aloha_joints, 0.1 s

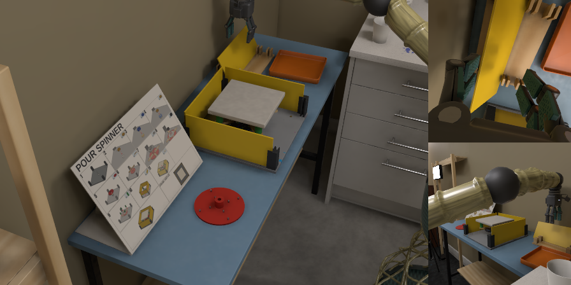R joints 115 36 60 52 -65 -89 -77, 960 -439 144, 3 0 -100, -100 4 -3, 72. Torso joints 461. Base. Camera 331 1327 1173, 30 -71 -64, -92 -38 -1
[2.015, 0.625, 1.040, 0.913, -1.141, -1.560, -1.336, 0.64, 0.461, 0.000, 0.000, 0.000]

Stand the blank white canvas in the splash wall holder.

[2.092, 0.661, 1.029, 1.094, -1.150, -1.503, -1.209, 0.64, 0.461, 0.000, 0.000, 0.000]
